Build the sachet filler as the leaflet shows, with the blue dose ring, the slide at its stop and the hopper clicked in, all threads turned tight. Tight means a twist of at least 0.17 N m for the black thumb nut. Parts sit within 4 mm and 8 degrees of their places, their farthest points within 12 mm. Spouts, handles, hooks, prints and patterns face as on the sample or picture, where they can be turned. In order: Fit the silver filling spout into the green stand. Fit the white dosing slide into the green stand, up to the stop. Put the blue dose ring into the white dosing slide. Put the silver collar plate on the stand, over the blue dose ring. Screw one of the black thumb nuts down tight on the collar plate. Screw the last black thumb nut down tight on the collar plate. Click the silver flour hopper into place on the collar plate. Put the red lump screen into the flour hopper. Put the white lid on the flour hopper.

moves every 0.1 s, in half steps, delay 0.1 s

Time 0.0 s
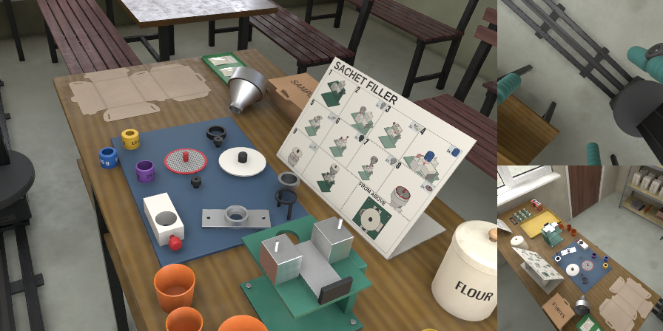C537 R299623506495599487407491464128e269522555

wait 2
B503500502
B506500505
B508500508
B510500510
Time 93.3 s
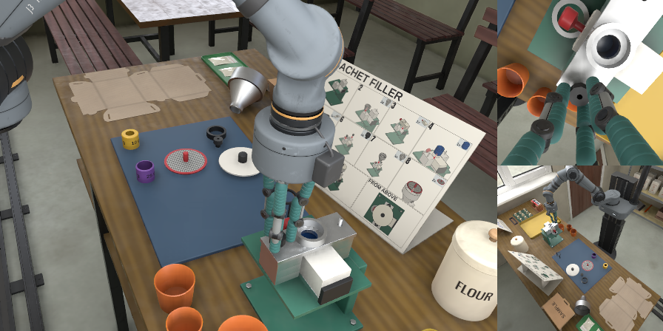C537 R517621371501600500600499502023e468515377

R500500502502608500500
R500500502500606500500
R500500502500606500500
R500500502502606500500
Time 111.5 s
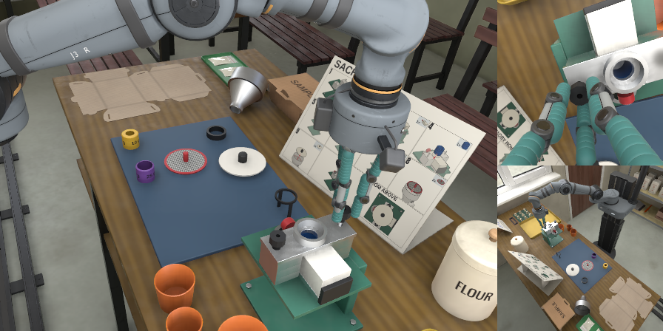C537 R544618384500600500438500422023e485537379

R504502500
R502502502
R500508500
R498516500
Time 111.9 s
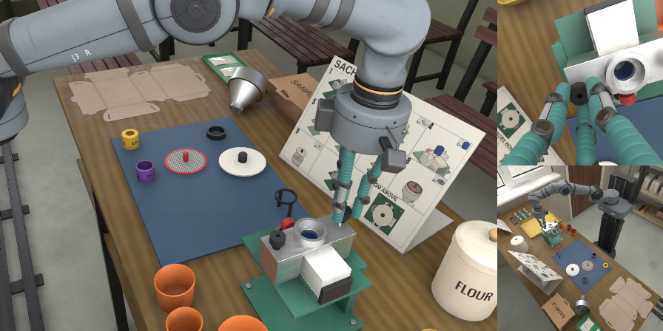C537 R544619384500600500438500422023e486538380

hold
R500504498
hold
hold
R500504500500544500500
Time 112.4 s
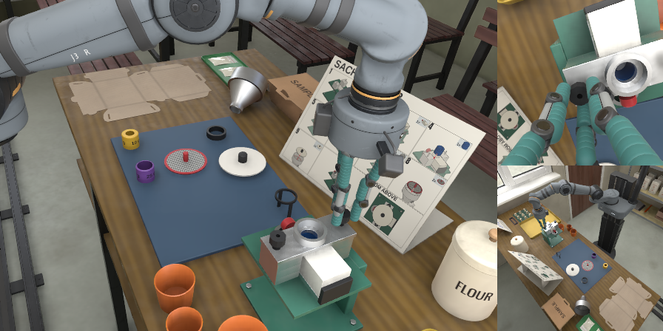C537 R544620385500600500438500422023e486538379

R500504500498588500500
R500504500498606500500
R500504498500606500500
R500504498500606502500
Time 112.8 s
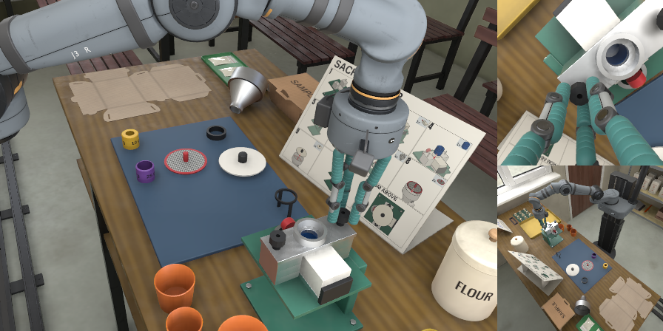C537 R544620385501600500404501473023e485537381

R500504498498606502500
R500504498498608500500
R500504498500608500500
R500504498500606502500
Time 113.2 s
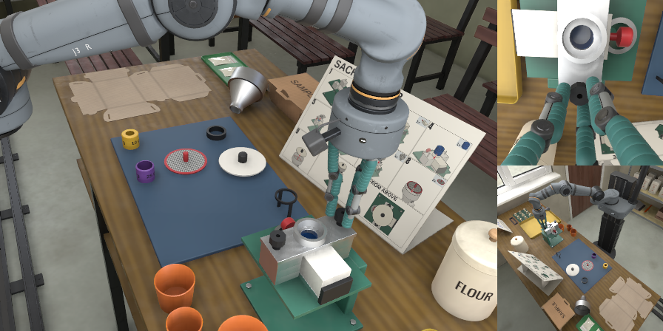C537 R544620385501600500413501550023e485538382

R500504498500606502500
R498502498500606500500
R498502498500606500500
R498502498500608502500
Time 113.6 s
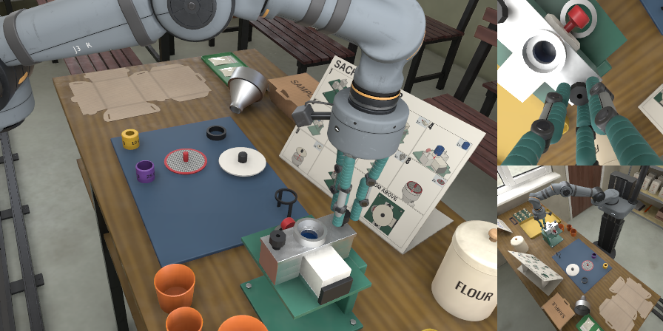C537 R544620385501600500465500594023e485539384

R498502498500608502500
R498502498500606502500e501522508
R498502500500606502500
R498502500500604500500
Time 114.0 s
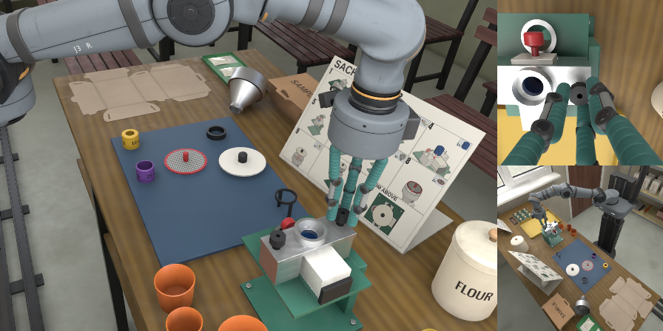C537 R544620384501600500552500585023e485543386

R498502500500604500500
R498502500500606502500
R498502500500606502500
R498502500500604502500e502528504
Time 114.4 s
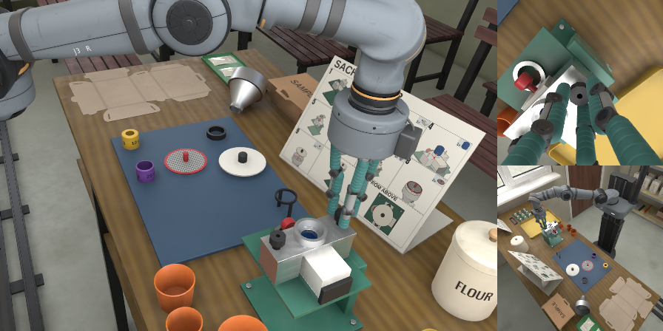C537 R544620384501600500598499522023e485546387

R498502500500604500500
R498502500500606500500
R500502500500606502500
R500502500500604502500
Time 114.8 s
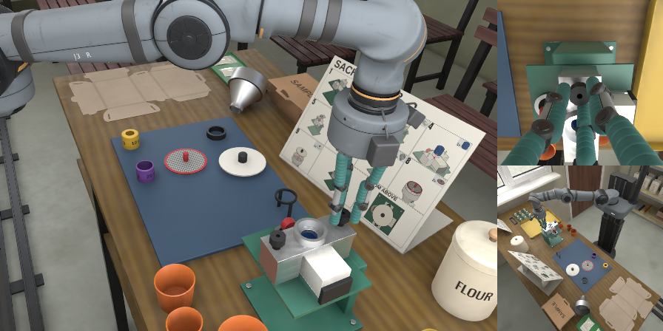C537 R544620384501600500584499445023e485551388

R500502500500604500500
R500502500498604500500
R500502500498604502500
R500502500500606502500e500504498
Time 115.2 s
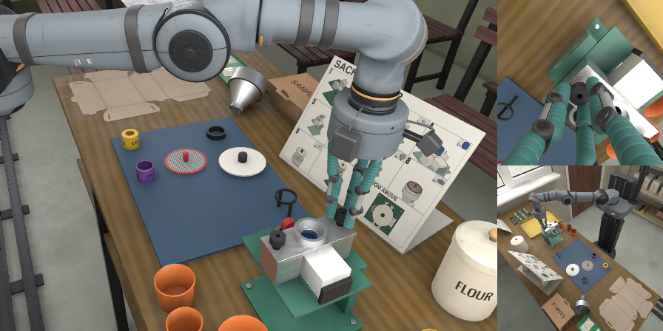C537 R544620384501600500520500402023e486555388

R500502500500598500500
R500502500500560500500
R500502500500522500500
hold
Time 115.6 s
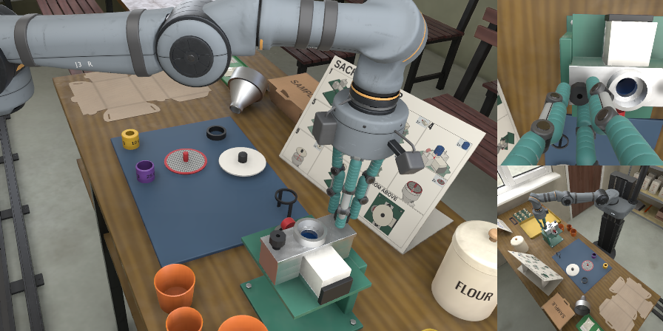C537 R544620384501600500464500407023e485556388

hold
R500502500500498500510
hold
hold
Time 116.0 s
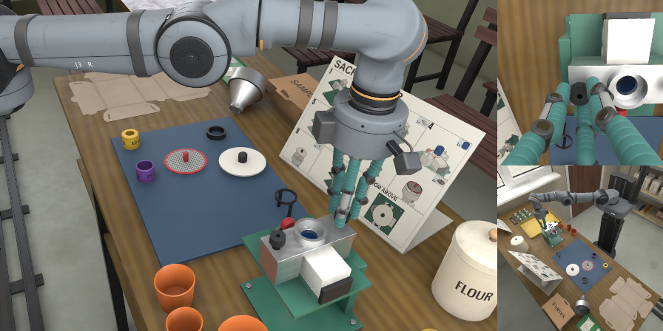C537 R544620384500600500463500407027e485556388

hold
hold
hold
R500500500500492500500
R500500500500456500500
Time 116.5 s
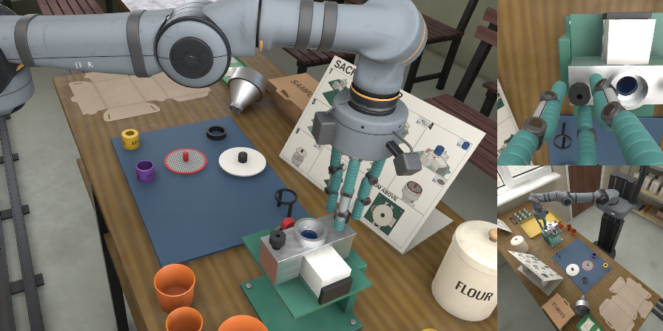C537 R544620384501600500464500407033e485556388

R500500500500416500500
R502498500500396500500
R500500500500394500500
R500500500500394500500
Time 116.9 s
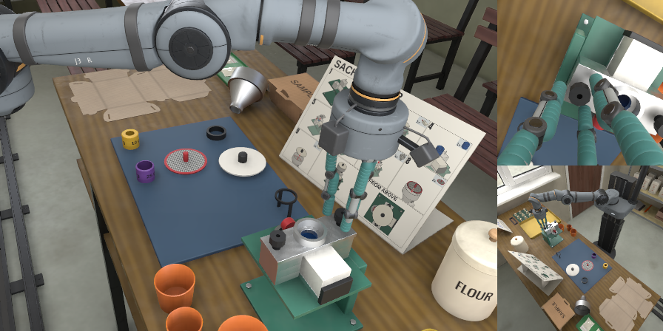C537 R544620385500600500526500403033e485551388

R500500500502394500500
R502498500502394500500
R500500498500394500500
R500500500500394500500
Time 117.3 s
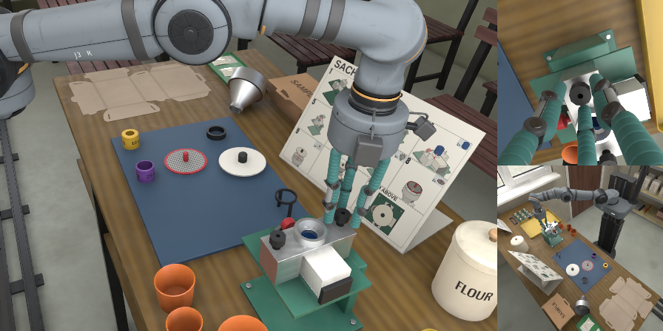C537 R544620384500600500588500452033e485546387

R500498502502394498500
R500500500502394500500
R500500498500394500500
R502500500500394500500
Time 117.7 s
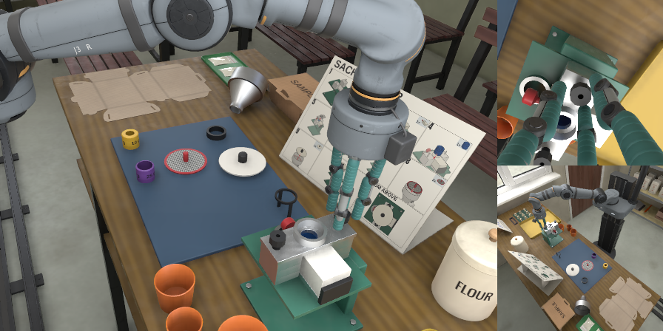C537 R544620384500600500595500530033e485542385

R500500500502394500500
R500500500502394500500
R500500500502394500500
R500498500500394500500
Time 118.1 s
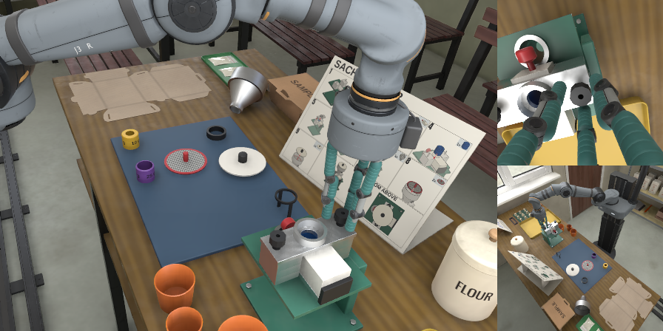C537 R544620384500600500544500590033e485539383

R500500500500394500500
R500500500500394500500
R498500500502394500500
R500500500502394500500
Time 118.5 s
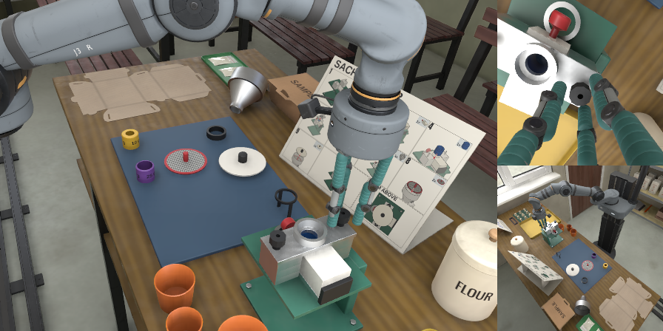C537 R544620384500600500465500594033e485538381

R500500500500394500500
R500500500500394500500
R500500500500394500500
R500500498500394500500
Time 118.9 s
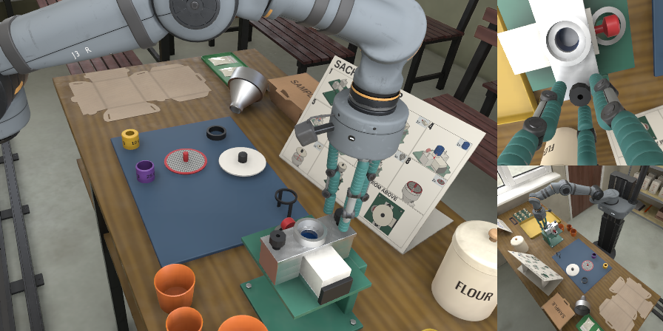C537 R544620384500600500408500540033e486538380

R500500500500400500500
R500500500500438500500
hold
R500500500500498500500
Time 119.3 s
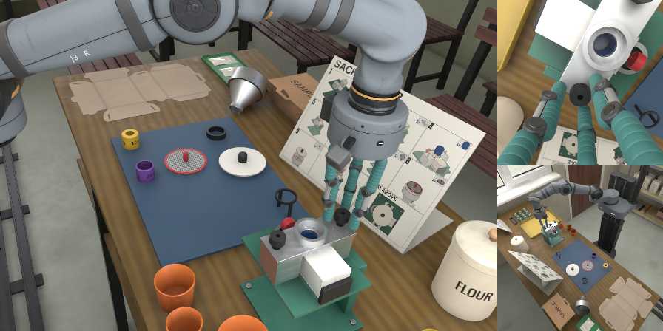C537 R544620384501600500401501483033e485538379

hold
R500500500500500500478
R500500502
hold
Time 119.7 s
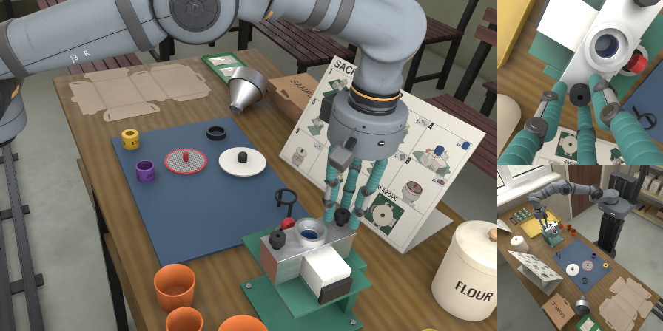C537 R544620384501600500402501483028e486538379

hold
R498498500500508502500
R498498500500546502500
R498498500500586500500
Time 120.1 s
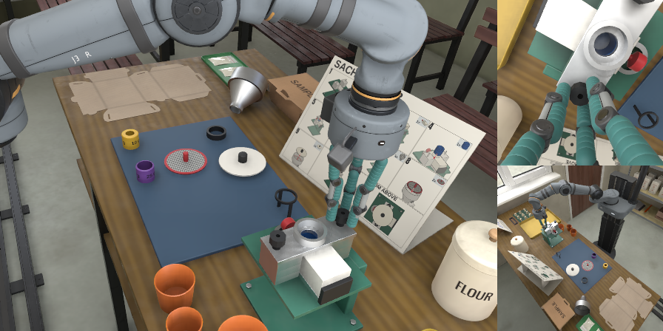C537 R544620385500600500401500489023e486538379

R498498500500602500500
R498498500500606500500
R498498500500608500500
R498498502500606500500
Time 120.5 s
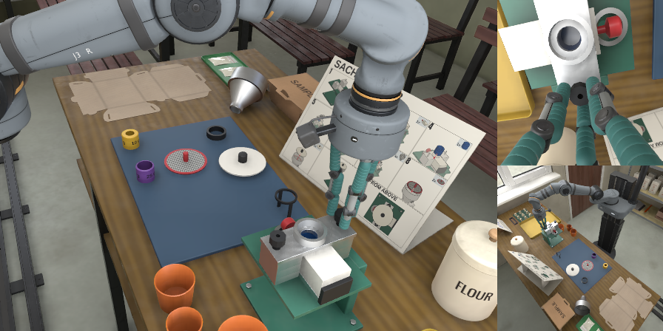C537 R544620384500600500421500562023e486538380

R498500502500606500500
R498500502498606500500
R498500502498606500500
R498500502500606500500
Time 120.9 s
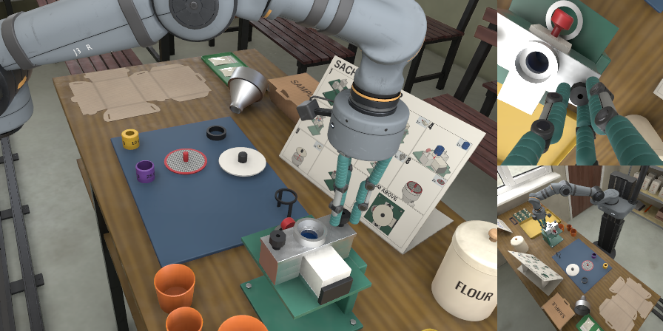C537 R544621384501600500500500600023e485538382

R500500502500606500500
R500500502500606502500
R500500502500606502500e499522512
R500500502500608500500
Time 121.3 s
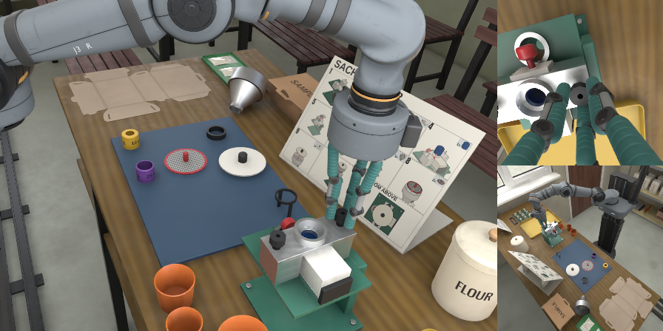C537 R544621384500600500565500576023e485540384

R500500502500608500500
R500500502500606500500
R500500502500606502500
R500500502500606502500
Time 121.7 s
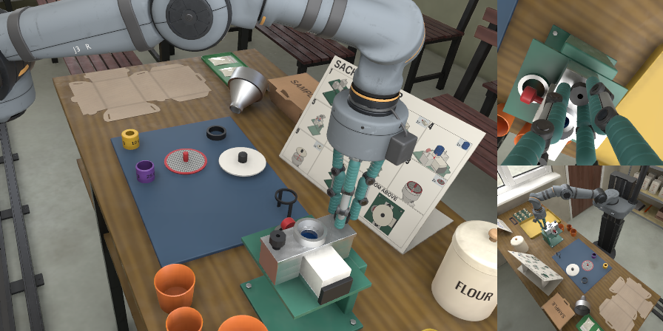C537 R544621384501600500600499505023e485543386

R500500502500606500500
R500500502498606500500
R500500502498606500500
R500500502500606500500e501528506
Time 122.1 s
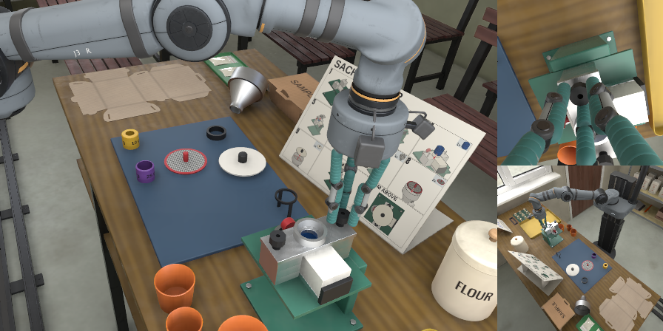C537 R544621385501600500565500424023e485548388

R500500502500606502500
R500500500500606502500
R500500500500606502500
R500500500500598502500
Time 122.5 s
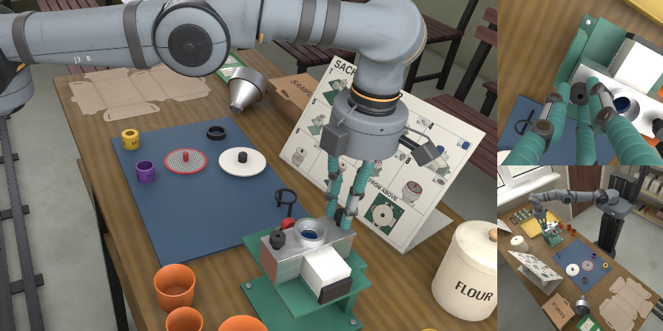C537 R544621385501600500490500400023e485553388

R500500500500562500500
hold
hold
R500500500500500502500
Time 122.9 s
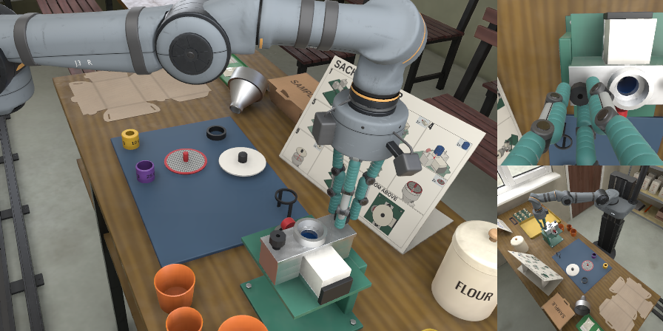C537 R544621385501600500464501407023e485555388

hold
hold
R500500500500500500510
hold
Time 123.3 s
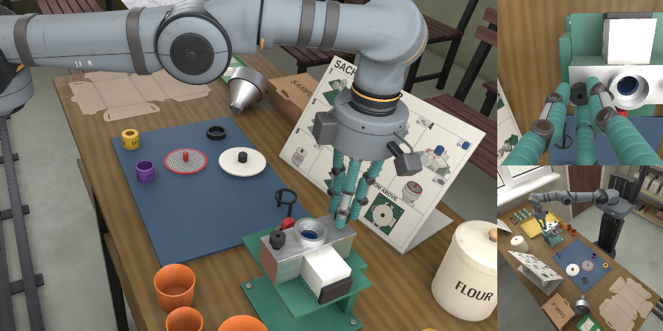C537 R544621385501600500463501407024e485555388

hold
hold
hold
hold
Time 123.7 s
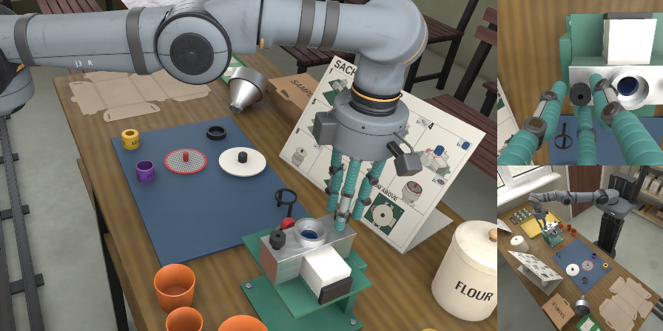C537 R544621384500600500463500407033e485555388

R500500502500492500500
R500500500500454500500
R500500500500416500500
R500500500500398500500
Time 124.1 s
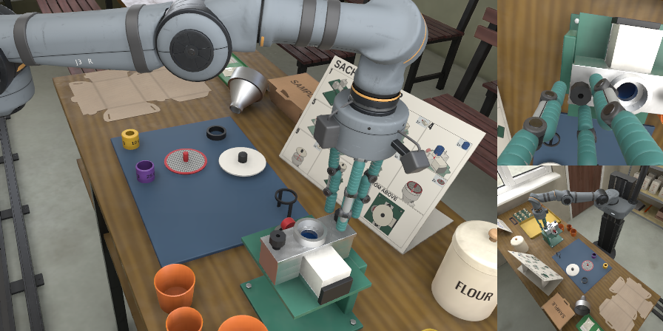C537 R544621385500600500486500401033e485554388

R500498500500394500500e496484500
R500500500500394500500
R500500500502394500500
R500500500502392500500
